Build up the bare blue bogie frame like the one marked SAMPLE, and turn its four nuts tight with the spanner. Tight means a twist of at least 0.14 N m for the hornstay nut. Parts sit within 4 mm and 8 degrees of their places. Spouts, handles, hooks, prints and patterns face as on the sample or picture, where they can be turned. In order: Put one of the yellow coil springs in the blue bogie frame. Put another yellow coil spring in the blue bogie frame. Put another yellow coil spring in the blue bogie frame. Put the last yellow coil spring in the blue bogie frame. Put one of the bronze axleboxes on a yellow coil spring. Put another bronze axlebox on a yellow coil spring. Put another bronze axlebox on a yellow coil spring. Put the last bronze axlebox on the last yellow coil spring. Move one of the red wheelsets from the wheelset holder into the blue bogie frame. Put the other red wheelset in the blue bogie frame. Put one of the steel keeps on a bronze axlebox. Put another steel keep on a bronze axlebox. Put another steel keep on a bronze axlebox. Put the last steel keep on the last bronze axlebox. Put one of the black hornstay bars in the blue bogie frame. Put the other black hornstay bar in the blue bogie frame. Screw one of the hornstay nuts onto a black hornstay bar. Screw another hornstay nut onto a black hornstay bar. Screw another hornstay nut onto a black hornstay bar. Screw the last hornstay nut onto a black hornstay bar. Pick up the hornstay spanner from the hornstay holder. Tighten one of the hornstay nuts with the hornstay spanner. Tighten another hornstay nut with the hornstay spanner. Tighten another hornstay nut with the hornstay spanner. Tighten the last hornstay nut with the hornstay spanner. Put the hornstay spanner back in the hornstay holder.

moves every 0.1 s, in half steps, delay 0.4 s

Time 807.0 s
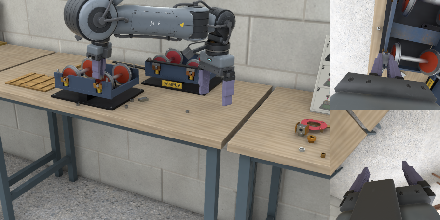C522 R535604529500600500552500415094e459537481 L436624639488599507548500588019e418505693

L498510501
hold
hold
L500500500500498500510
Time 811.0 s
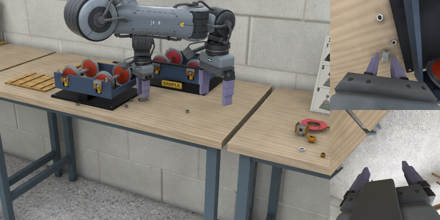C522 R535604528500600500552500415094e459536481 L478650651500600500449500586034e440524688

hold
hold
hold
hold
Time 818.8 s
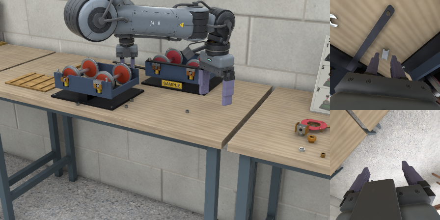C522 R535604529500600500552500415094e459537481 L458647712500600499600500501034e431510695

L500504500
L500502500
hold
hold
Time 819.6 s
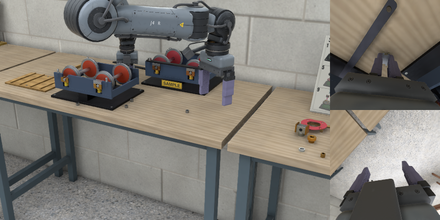C522 R535604529500600500552500415094e459537481 L459652712500600500600500501019e434514693

L494440496500488500500
L486416489500476500500e447430515
L471408477500468500500
L457414459498466501500
L444426445498468501500
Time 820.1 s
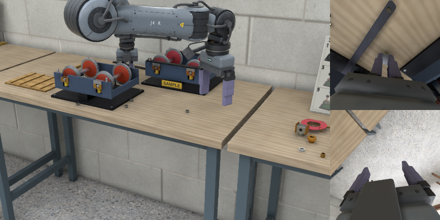C522 R535604528500600500552500415094e459537481 L458645711500600500600500505019e429508695

L437436440500468500500
L428448435500466500500
L426458432497466499500
L424468428497466499500
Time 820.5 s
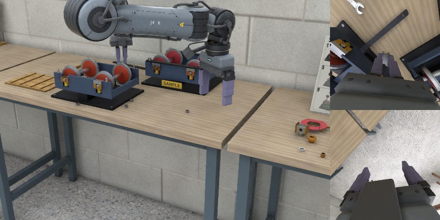C522 R535604529500600500552500415094e459537481 L449627703500600501596500529019e413491695

L423472429500468500500
L422476427500468500500e460458473
L422480427500466500500e467464474
L422484427500466500500e476470478
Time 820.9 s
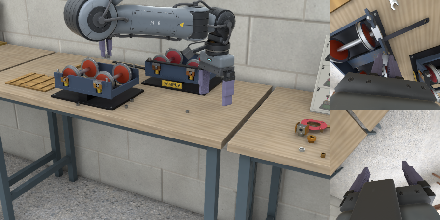C522 R535604529500600500552500415094e459537481 L433617689500600500585500552019e400479689

L419490426500468500500
L423502429500468500500e504496503
L428516435500470500500e523522520
L451538455500476500500e530552525
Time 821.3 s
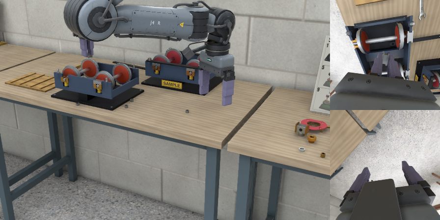C522 R535604529500600500552500415094e459537481 L416612673500600500569500572019e393470684

L474554475500484500500
L493544490500492500500
L499526498
L499512503
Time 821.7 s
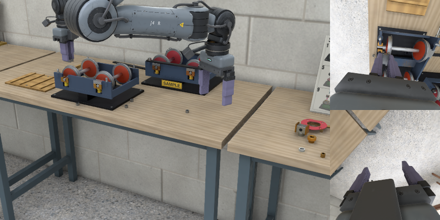C522 R535604529500600500552500415094e459537481 L400616660500600500552500586019e396475687

L500506500
L500502500
hold
hold
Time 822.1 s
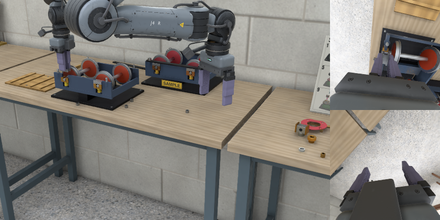C522 R535604529500600500552500415094e459537481 L399623658500600500549500587019e399483688

L500504500
L498508501
L500514500
L500520500
L500520500
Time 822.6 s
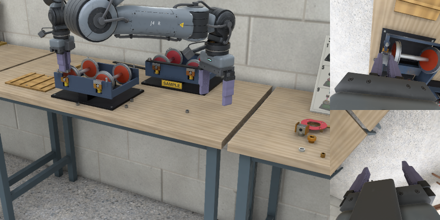C522 R535604529500600500552500415094e459537481 L399624658500600501549500587019e399484689

L501516502500498500500
L501510502
hold
L501500502
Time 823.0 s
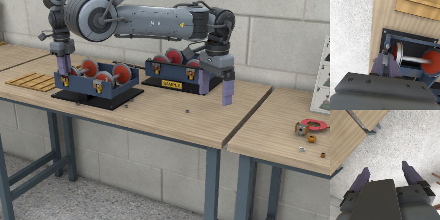C522 R535604528500600500552500415094e459537481 L399627658500600500549500587019e400488689

hold
L501500502499500498510
L501500502499500498503
L501496502
L501484502
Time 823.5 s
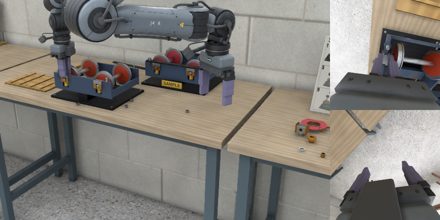C522 R535604528500600500552500415094e459537481 L399629658500600500548500588019e401489689

L501468502
L498452501
L499442498
L500454500
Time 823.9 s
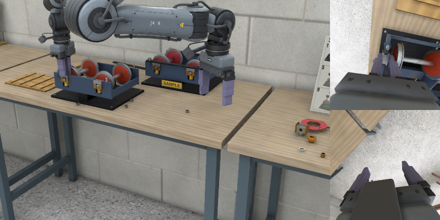C522 R535604529500600500552500415094e459537481 L399627658501600499548500588022e400487689

L500472500
L501488497
hold
L500500500
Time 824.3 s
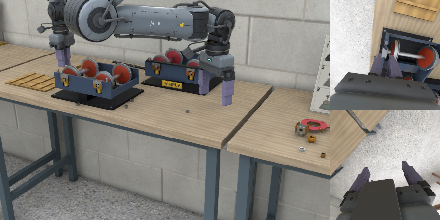C522 R535604529500600500552500415094e459537481 L399617659500600500548500588022e396476687

hold
B500501499
B500509490
B502523474
B504537456
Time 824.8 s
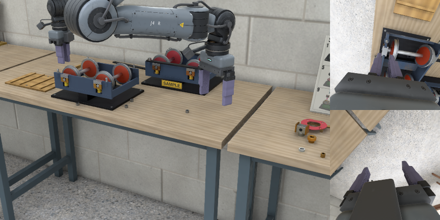C522 R535604529500600500552500415094e459537481 L399615658500600499548500588022e396474687

B506547444
B506551439
B506549441
B505542450
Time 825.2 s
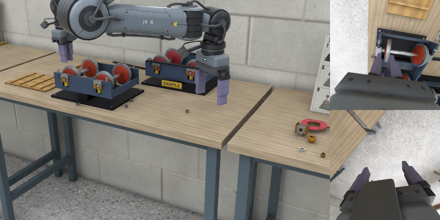C522 R529604532500600500546500411094e449537490 L403615671500600500554500584022e402474700

B503529465
B501513484
hold
hold
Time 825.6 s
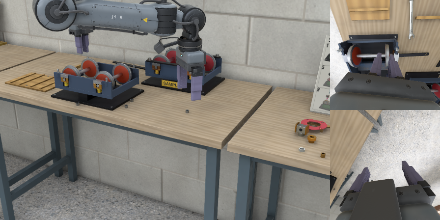C522 R515604542500600500530500405094e429537514 L415615701500600499568500573022e419474729

hold
hold
hold
L507496510500500500512
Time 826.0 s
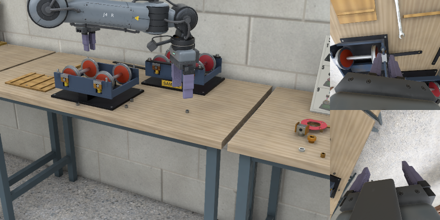C522 R513604543500600500527500404094e426537518 L417615705500600499570500571022e422474733

L518492527500498500500
L533500553500496500500
L547512573500494500500
L554520583500494500500
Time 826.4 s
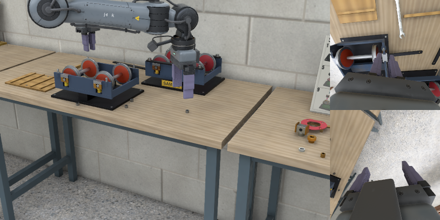C522 R513604543500600500527500404094e427537518 L418615706500600499570500571022e422473733

L556524586500494500500
L556524586501494502500
L556524586501494502500
L556526586500494500500
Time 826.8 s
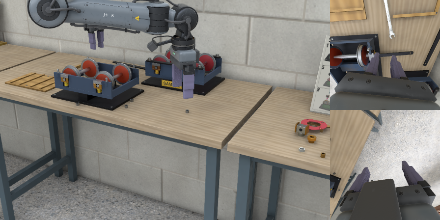C522 R513604543500600500527500404094e426537518 L427617720501600499567500574034e422472733

L555528584500494500500
L556528586502494499500
L556528586502494499500
L555532584501494502500
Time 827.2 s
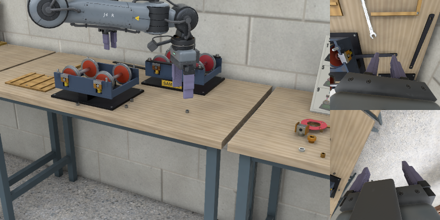C522 R513604543500600500527500404094e426537518 L440622739500600499564501577034e426478735

L553536581501494502500
L545538569
L533538553502496499500
L519532529
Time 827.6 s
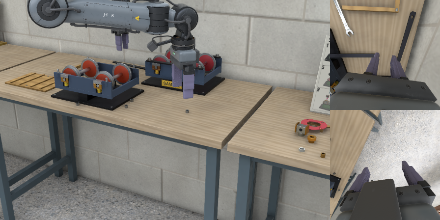C522 R513604543500600500527500404094e426537518 L452629758500600500560500580034e433489736

L505522511
L499514503501500502500
L498508501
L500504500
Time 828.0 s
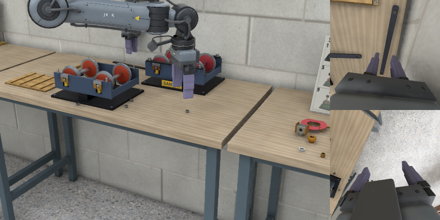C522 R513604543500600500527500404094e426537518 L460637769500600500558500582034e442501734

L500502500
L500502500
hold
hold
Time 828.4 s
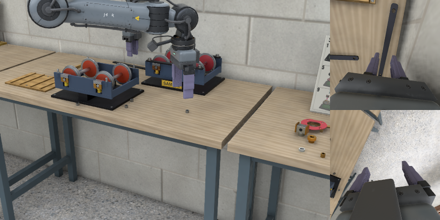C522 R513604543500600500527500404094e426537518 L460639769500600500558500582034e443504734

hold
L504514498
L507532496499500498500
L507550496
L500556500
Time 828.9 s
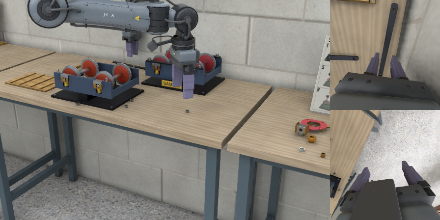C522 R513604543500600500527500404094e426537518 L460639769500600500558500582034e444504733

L500546500
L500528500502500499476
L498514501
L498506501
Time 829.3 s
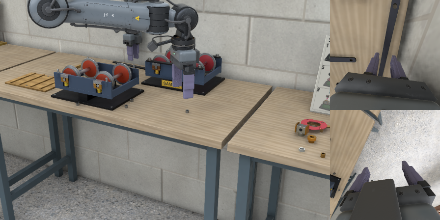C522 R513604543500600500527500404094e427537518 L461647769501600499558500582034e448514729

hold
hold
hold
hold
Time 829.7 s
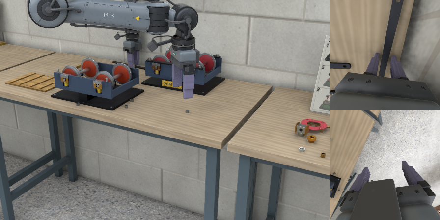C522 R513604543500600500527500404094e427537518 L461653769501600500558500582031e450519727

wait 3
L502502499
hold
hold
L501488497
L500472496e491460522
L496442491
L493416472500498500500
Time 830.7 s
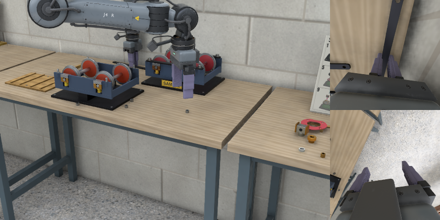C522 R513604543500600500527500404094e426537518 L461653769501600500558500582019e450519727

L487414446498496501500
L482426422498496501500
L479438408500496500500
L478448401499496498500
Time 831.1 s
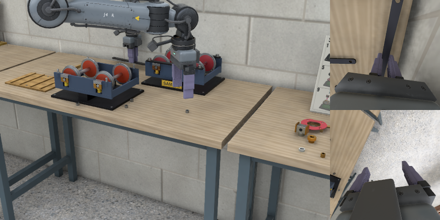C522 R513604543500600500527500404094e426537518 L460642766501600501557499582019e444504733

L476456398497496499500
L475462394
L475468394498496501500
L475472394
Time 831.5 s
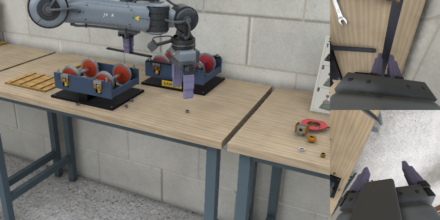C522 R513604543500600500527500404094e426537518 L455627747501600501554499584019e432486736

L476472393500496500500
L474474393500496500500
L474478393
L475484394499496498500
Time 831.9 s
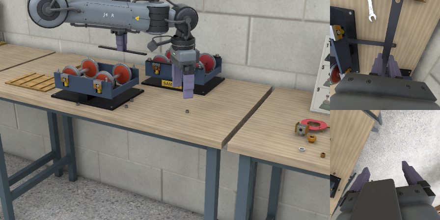C522 R513604543500600500527500404094e426537518 L450620724500600500552500585019e426479735

L478498410
L482510431498498501500
L492516461
L498518487
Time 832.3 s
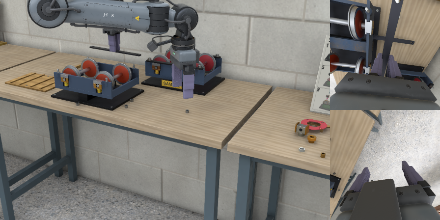C522 R513604543500600500527500404094e427537518 L444615700501600501549499587019e426478735

L500514500
L498506501
L498502501
L501502502
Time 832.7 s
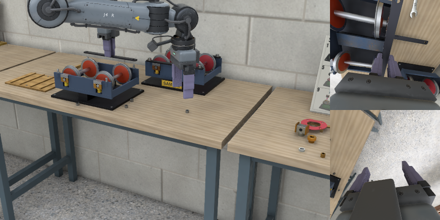C522 R513604543500600500527500404094e427537518 L441619691500600500549500587019e428485735

hold
hold
hold
L500502500500498500500
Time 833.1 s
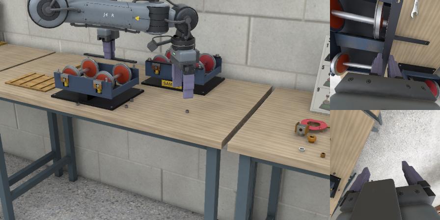C522 R513604543500600500527500404094e427537518 L441620691500600500549500587019e428486735

L501508502
L498512501
L500516500
L500518500
L500516500
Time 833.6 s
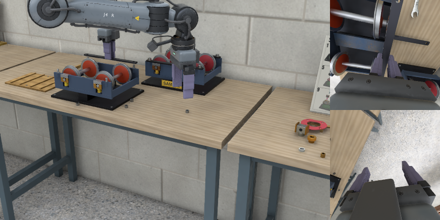C522 R513604543500600500527500404094e426537518 L441621691500600500548500588019e429487735

L500514500
L499510503
L500506500
L500500500
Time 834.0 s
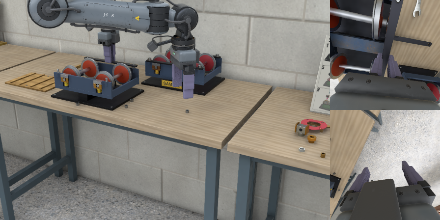C522 R513604543500600500527500404094e426537518 L441625691500600500548500588019e430491734

hold
hold
L500502500500500500510
L500502500500500500507
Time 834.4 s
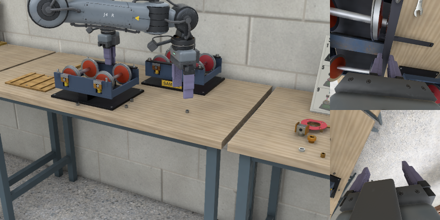C522 R513604543500600500527500404094e426537518 L441626691500600500548500588019e430492734

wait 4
L500490500
L500474500
L500466504500510500508
L499470507500524500500
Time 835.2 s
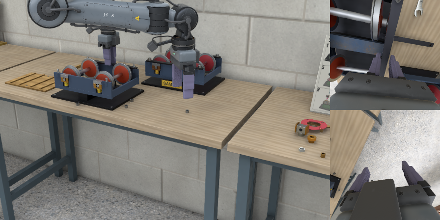C522 R513604543500600500527500404094e426537518 L441627691500600500548500588026e430493734

L501478511500534500500
L500486518499536498500
L499492525499536498500
L498498528499538498500
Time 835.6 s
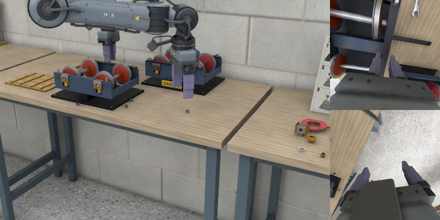C522 R513604543500600500527500404094e426537518 L441621691500600500553500585026e428487735

L500504527499538498500
L499506525500536500500
L499508525500536500500
L501508524497536499500
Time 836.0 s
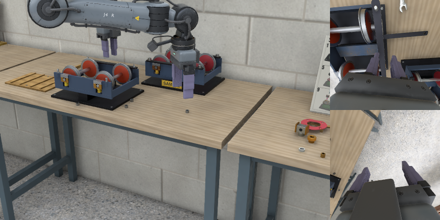C522 R513604543500600500527500404094e426537518 L441619696501600499577500564034e427482735

L499510525497536499500
L498512523500536500500
L499514521500536500500
L501514520500536500500
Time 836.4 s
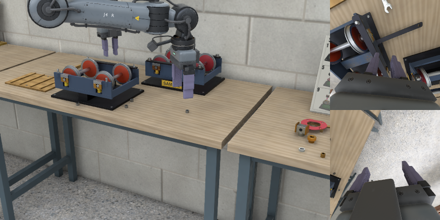C522 R513604543500600500527500404094e426537518 L441620702501600498591500541034e427481735

L499516521500536500500
L498520519497536499500
L499522516498536501500
L500522513500536500500
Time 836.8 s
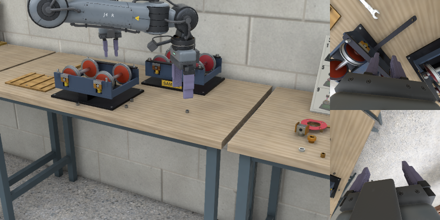C522 R513604543500600500527500404094e426537518 L441623706501600497599500517034e427482735

L500524509500536500500
L497526508498536501500
L499526507498536501500
L500526504500536500500
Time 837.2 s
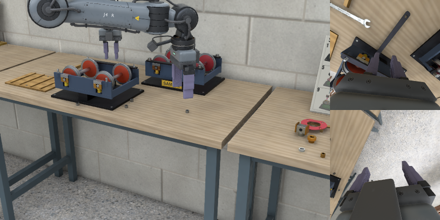C522 R513604543500600500527500404094e426537518 L441627710499600496599500489034e429486735

L500524500500528500500e518524500
L498520501500516500500
L504516503
L497510499
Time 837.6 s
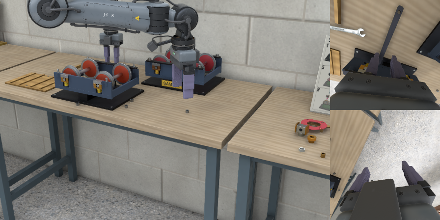C522 R513604543500600500527500404094e427537518 L441633712498600495593500462034e430491735

L499506498
L500504500
hold
hold
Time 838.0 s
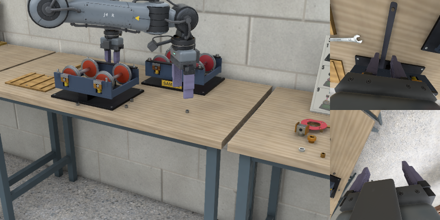C522 R513604543500600500527500404094e427537518 L441637712498600495588500452034e433494735

L500500500
hold
hold
L500516500
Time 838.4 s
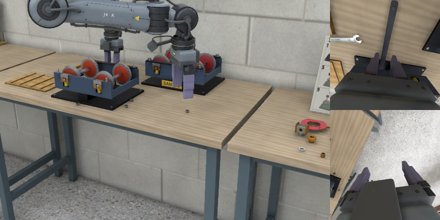C522 R513604543500600500527500404094e427537518 L441638712498600496588500453034e433495735

L499534498
L499548498
L500554500
L500544500500502500500
L499528498500502500476
L498514501500500500500
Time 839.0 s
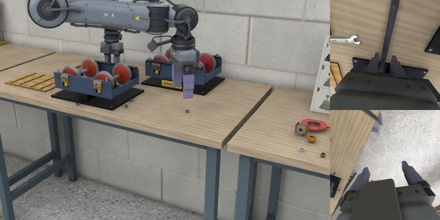C522 R513604543500600500527500404094e427537518 L441644712498600495588500453034e436501733

L501506502
hold
hold
hold
